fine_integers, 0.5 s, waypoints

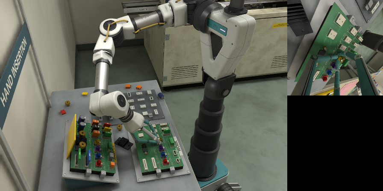R 373 77 36, -52 15 -84, -82 20 54, 13, tips 0 5 195, 12 8 202, -11 16 202. Base. Camera 758 747 892, -35 -71 -61, -89 45 -1
37318,7725,3571,16756,-21585,-6546,1348,0,519,19535,1238,817,20233,-1081,1612,20165,0,0,0

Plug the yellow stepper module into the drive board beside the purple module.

36686,8090,3905,16841,-21622,-6567,2343,0,1419,19036,1186,2764,19780,-944,692,20127,8,33,-1
